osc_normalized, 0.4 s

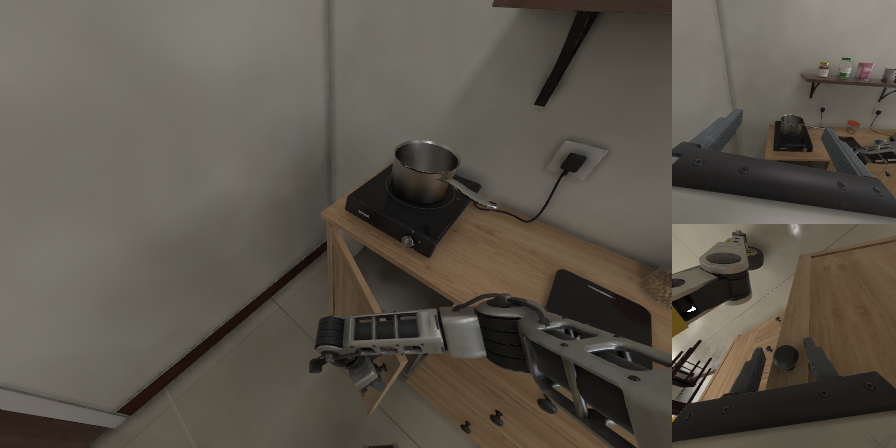R 273 -103 225, -10 -46 -88, 92 30 -26, 54. L 332 262 912, 68 -73 -7, -73 -66 -16, 110. Camera 121 -4 882, 71 -4 -71, -5 -100 0

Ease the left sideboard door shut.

[0.010, -0.053, -0.045, 0.000, 0.000, 0.000, 0.07, 0.000, 0.000, 0.000, 0.000, 0.000, 0.000, -1.00]
